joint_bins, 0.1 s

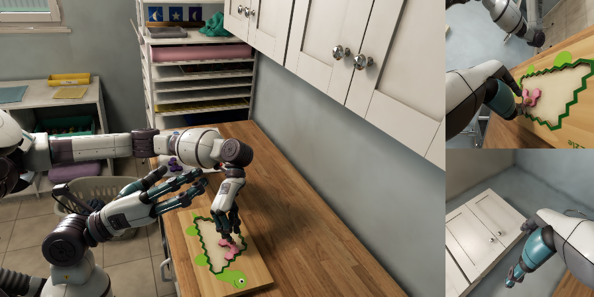R joints 75 26 4 141 13 -65 95, 666 -255 410, 78 60 19, 49 -77 42, 119, tips 21 -14 152, 30 130 154, 6 130 155. L joints 118 18 -66 70 116 -78 -90, 834 -124 70, 27 -37 -89, 68 73 -10, 10, tips 21 -37 153, 23 -80 155, 9 -54 86. Torso joints 291. Camera 653 -772 803, 17 83 -53, 98 -17 5

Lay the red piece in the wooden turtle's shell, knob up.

128 128 128 128 128 128 128 255 128 128 128 128 128 128 128 128 128 128 136 128 139 121 138 146 22 128 128 128 128 128 128 128 128 129 128
